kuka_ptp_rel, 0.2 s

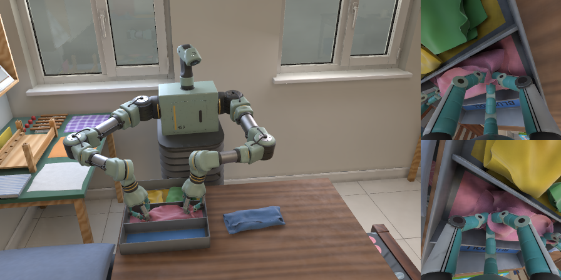R joints 80 51 -86 103 -115 91 116, 489 -225 32, 0 25 -97, 4 97 25, 3, tips 0 -10 144, 8 4 142, -8 4 143. L joints 81 14 -85 92 -125 95 136, 491 -48 46, 0 -25 -97, 4 97 -25, 3, tips 0 11 145, 7 -4 143, -8 -5 144. Torso joints 238. Base. Camera 1640 -96 973, -88 11 -47, 13 99 -2

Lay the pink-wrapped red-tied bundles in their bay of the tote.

R: PTP_REL {A1 0.38, A2 -0.23, A3 -0.35, A4 0.05, A5 -0.50, A6 0.49, A7 0.21}
R: GRIP(5.9)
R: SET_thumb({thumb_x 0.0, thumb_y -2.7, thumb_z 2.2})
R: SET_index({index_x 2.9, index_y 1.0, index_z 3.0})
R: SET_middle({middle_x -3.0, middle_y 1.2, middle_z 3.3})
L: PTP_REL {A1 0.19, A2 -0.22, A3 -0.31, A4 -0.04, A5 -0.29, A6 0.16, A7 0.16}
L: GRIP(0.0)
L: SET_thumb({thumb_x 0.0, thumb_y 1.6, thumb_z 0.3})
L: SET_index({index_x 1.8, index_y -0.5, index_z 1.4})
L: SET_middle({middle_x -2.0, middle_y -0.3, middle_z 0.2})
